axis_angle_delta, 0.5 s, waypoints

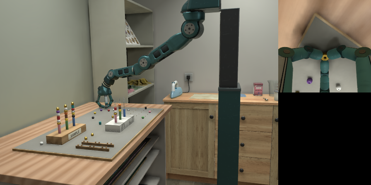R 683 -100 11, 0 0 -100, -100 -6 0, 12, tips 0 -14 135, 13 7 136, -13 7 135. Base. Camera -104 1545 405, 31 -94 -16, -95 -31 -3

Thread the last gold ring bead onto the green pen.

position: 0.0 0.1 3.2; rotation: 0.05 -1.00 -0.04 0.1; gripper: 0.0; thumb: 0.0 0.3 -0.2; index: -0.5 -0.4 -0.4; middle: 0.5 -0.3 -0.4
base: 0.0 0.0 0.0
